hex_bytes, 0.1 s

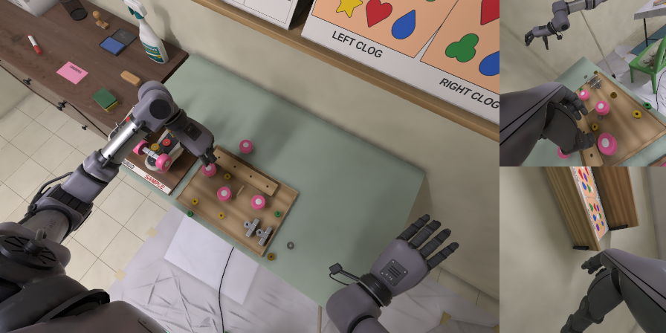R 369 570 44, 82 44 36, 18 -80 57, 96, tips 15 -12 123, 26 105 124, 5 106 125, -16 106 122, -40 102 103. L -152 692 299, 0 100 0, -82 0 57, 33, tips 15 -23 124, 23 -72 125, 5 -71 125, -11 -40 66, -27 -37 59. Base. Head 33 69. Camera 869, 0 93 36, 100 0 0

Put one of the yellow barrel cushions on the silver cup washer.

8008008008008008000008008008008008008008008008008008008008008008008157AF816800800800A44800800800800800800800800800800800800800800800800800800800800
